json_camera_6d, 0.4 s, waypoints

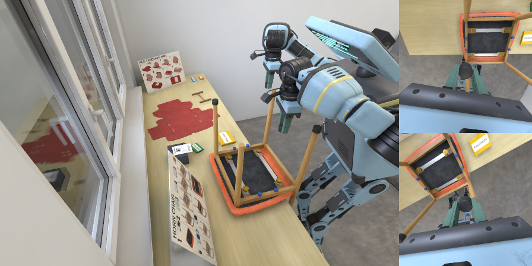R 332 -236 1032, 6 77 63, 0 -63 78, 29. L 300 -23 764, 8 78 63, 0 -63 78, 29. Base. Camera 945, -6 -78 -62
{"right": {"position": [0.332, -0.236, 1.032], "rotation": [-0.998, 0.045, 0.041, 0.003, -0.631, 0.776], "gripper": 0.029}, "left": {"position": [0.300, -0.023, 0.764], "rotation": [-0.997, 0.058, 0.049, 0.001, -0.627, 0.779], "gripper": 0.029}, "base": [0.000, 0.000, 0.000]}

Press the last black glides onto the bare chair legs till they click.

{"right": {"position": [0.355, -0.252, 1.048], "rotation": [-0.997, 0.048, 0.054, 0.012, -0.621, 0.784], "gripper": 0.000}, "left": {"position": [0.151, -0.002, 0.748], "rotation": [-0.997, 0.057, 0.047, 0.001, -0.619, 0.785], "gripper": 0.000}, "base": [0.000, 0.000, 0.000]}
